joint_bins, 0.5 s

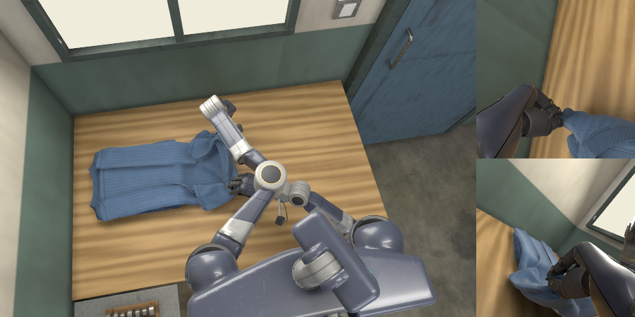R joints 61 23 -103 115 50 -37 -26, 364 103 123, 24 57 -79, 31 72 62, 1, tips 14 41 124, 22 53 127, 5 60 123, -12 56 120, -27 53 109. L joints -38 88 92 59 -68 -69 -76, 648 102 131, 0 26 -96, -69 70 19, 0, tips 15 -44 125, 23 -53 127, 6 -46 125, -13 -47 122, -27 -49 110. Torso joints 519. Base. Camera 0 174 1314, 38 -8 -92, -17 -98 2

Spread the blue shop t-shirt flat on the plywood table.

149 172 97 110 238 163 42 0 128 128 128 128 128 128 128 128 128 128 128 128 128 128 128 111 109 117 105 99 152 175 0 128 128 128 128 128 128 128 128 128 128 128 128 128 128 128 128 128 128 128
